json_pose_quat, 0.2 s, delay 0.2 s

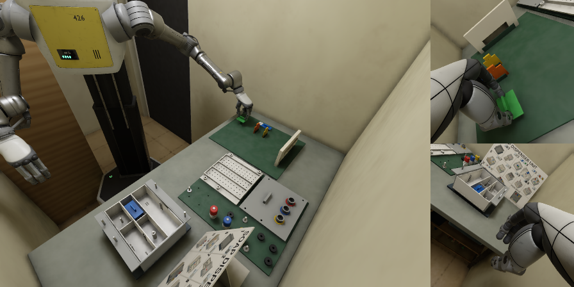R 505 -123 178, 7 6 -100, 76 64 9, 33, tips 14 26 135, 25 75 135, 6 76 135, -11 76 131. L 101 753 62, 0 0 -100, -79 -61 0, 17, tips 15 -29 134, 16 -76 136, 7 -47 80, -11 -44 71. Base. Camera 1049 342 752, -71 19 -67, 20 98 6
{"right": {"position": [0.505, -0.123, 0.178], "rotation": [0.019, 0.422, 0.905, 0.040], "gripper": 0.033, "thumb": [0.014, 0.026, 0.135], "index": [0.025, 0.075, 0.135], "middle": [0.006, 0.076, 0.135], "ring": [-0.011, 0.076, 0.131]}, "left": {"position": [0.101, 0.753, 0.062], "rotation": [0.000, -0.897, 0.442, 0.000], "gripper": 0.017, "thumb": [0.015, -0.029, 0.134], "index": [0.016, -0.076, 0.136], "middle": [0.007, -0.047, 0.080], "ring": [-0.011, -0.044, 0.071]}, "base": [0.000, 0.000, 0.000]}

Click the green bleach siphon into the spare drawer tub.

{"right": {"position": [0.505, -0.122, 0.178], "rotation": [0.018, 0.422, 0.905, 0.041], "thumb": [0.015, 0.026, 0.135], "middle": [0.006, 0.075, 0.135]}, "left": {"position": [0.105, 0.751, 0.108], "gripper": 0.000, "thumb": [0.017, -0.047, 0.129], "index": [0.019, -0.056, 0.130], "middle": [0.007, -0.047, 0.076], "ring": [-0.011, -0.044, 0.068]}}
